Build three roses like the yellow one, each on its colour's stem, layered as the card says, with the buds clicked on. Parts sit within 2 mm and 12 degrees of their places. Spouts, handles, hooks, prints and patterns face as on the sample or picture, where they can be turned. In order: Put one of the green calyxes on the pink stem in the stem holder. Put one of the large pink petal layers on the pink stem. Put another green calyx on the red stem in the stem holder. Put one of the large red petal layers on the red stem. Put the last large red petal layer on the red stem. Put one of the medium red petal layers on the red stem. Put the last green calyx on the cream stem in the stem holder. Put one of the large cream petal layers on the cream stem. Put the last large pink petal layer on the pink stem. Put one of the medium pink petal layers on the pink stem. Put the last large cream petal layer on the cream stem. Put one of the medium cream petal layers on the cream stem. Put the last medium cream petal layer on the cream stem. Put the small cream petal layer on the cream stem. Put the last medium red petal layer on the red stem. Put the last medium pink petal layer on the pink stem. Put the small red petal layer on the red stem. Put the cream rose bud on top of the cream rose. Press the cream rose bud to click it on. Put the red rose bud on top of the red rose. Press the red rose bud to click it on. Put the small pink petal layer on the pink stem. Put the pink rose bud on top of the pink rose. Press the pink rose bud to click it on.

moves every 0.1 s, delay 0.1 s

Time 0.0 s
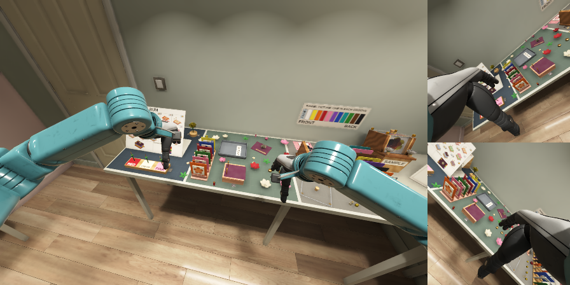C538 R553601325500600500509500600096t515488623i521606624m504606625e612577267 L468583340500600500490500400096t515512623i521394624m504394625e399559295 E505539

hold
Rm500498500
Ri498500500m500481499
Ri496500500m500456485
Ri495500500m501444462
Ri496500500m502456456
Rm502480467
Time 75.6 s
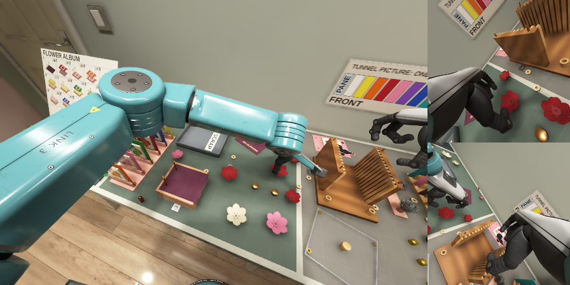C546 R600566307500600499497501600038t515511614i515583615m506544574e634545224 L556601322500600500439499421033t516486609i515420609m507456574e469538307 E511546

hold
L500500500
hold
L500500500
hold
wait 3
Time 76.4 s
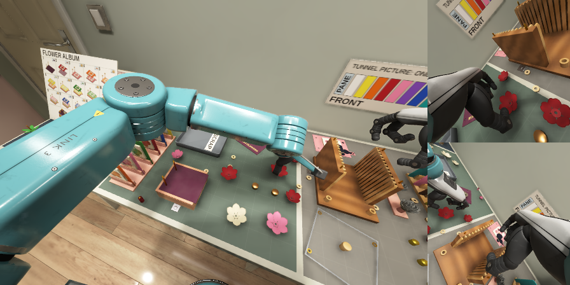C546 R600566307500600500497500600038t515511614i515583615m506544574e634545224 L556601322500600500439500421033t516486609i515420609m507456574e469538307 E511546

L499508500500501500500e498510500
L499515499e497520500
L499517499e498525500
L500515500e498524499
L500512500e499519498
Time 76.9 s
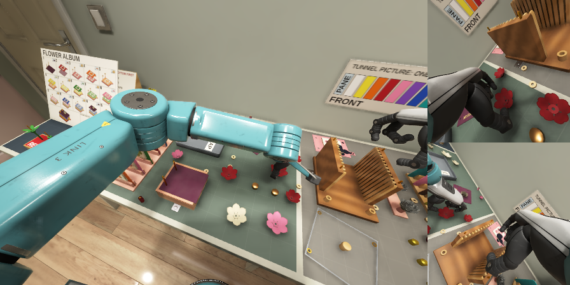C546 R600566307500600500497500600038t515511614i515583615m506544574e634545224 L556606322500600500438500422033t516486609i515420609m507456574e468545307 E511546

L500509500e499513498
Le500507499
hold
hold
hold
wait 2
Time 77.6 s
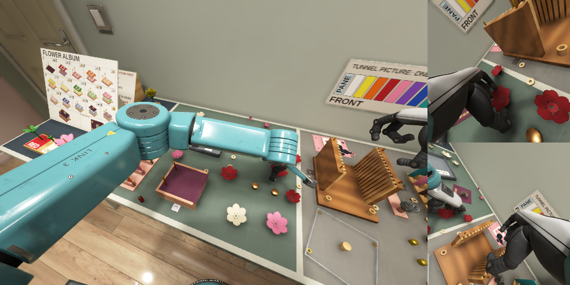C546 R600566307500600500497500600038t515511614i515583615m506544574e634545224 L556610322500600500438500422033t516486609i515420609m507456574e467551307 E511546

L500501500t501495498i501505498
Le500506499
L500501500
L500501500t500497499i500503500
Lt500499499i500501500
Lt500498499i500502499m500500498
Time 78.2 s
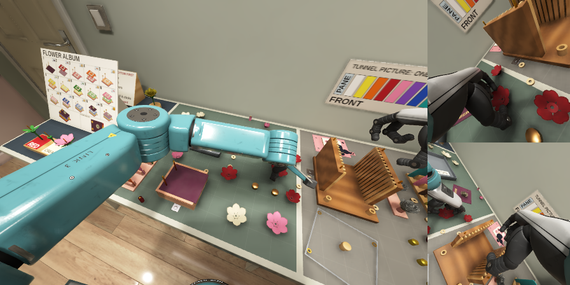C546 R600566307500600500497500600038t515511614i515583615m506544574e634545224 L556610322500600500438500422025t517481607i516426608m507456574e467553307 E511546

Lm500500497
hold
Lm500500497
Li500501500m500500497
hold
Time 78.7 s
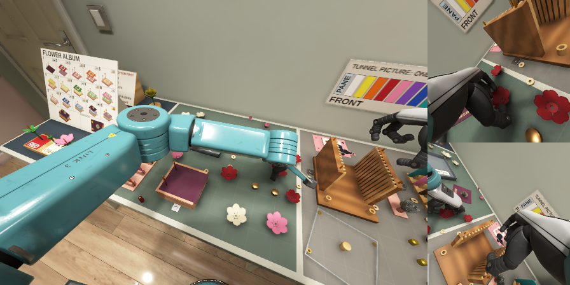C546 R600566307500600500497500600038t515511614i515583615m506544574e634545224 L556610322500600500438500422023t517480606i517427607m507456570e467553307 E511546

hold
Lt500499500i500502500
L500500500
L500497500
L500494500t500499500e499503500
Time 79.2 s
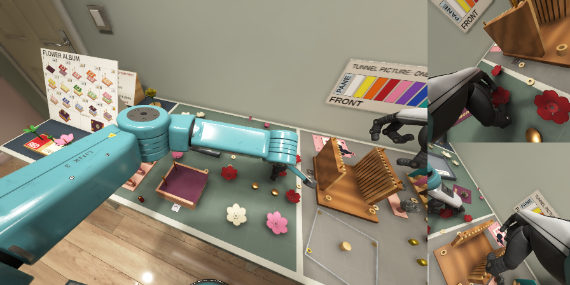C546 R600566307500600500497500600038t515511614i515583615m506544574e634545224 L556610322500600500438500422022t517479606i517428607m507456569e467553307 E511546

L500490500
L500487500
L500485500i500500501m500500501
L500487500m500500502
L500493500
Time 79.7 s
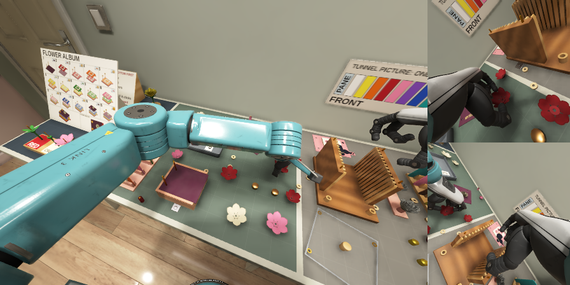C546 R600566307500600500497500600038t515511614i515583615m506544574e634545224 L556604322500600500438500422020t516478606i517429607m507456569e467552307 E511546

Lm500500502
Li500499500
Lm500500502
hold
L495498501501498500500
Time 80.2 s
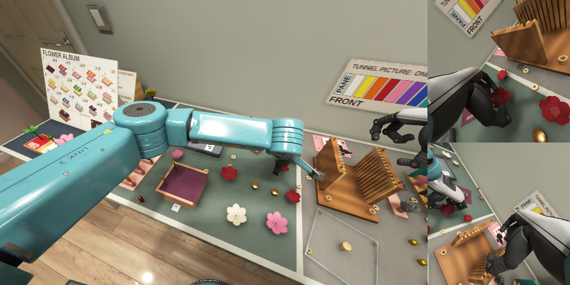C546 R600566307500600500497500600038t515511614i515583615m506544574e634545224 L556603322500600500438500422021t516478606i517428608m507456572e467551307 E511546

L486494502500496500500
L472488504500493500500
L459482507500490500500
L451479508500488500500t500501501e461487510
L448478508499487501500e460485507
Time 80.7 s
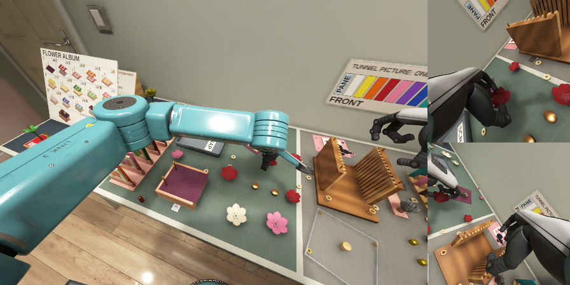C546 R600566307500600500497500600038t515511614i515583615m506544574e634545224 L540595324501600501450501413021t516478606i517427608m507456572e454547311 E511546

L448478508499487501500e458487505
L448478507500487501500e459488502
L447479508500487501500m500500501e459488500
L447478508499487500500e459488497
L447479508499487500500e459489494
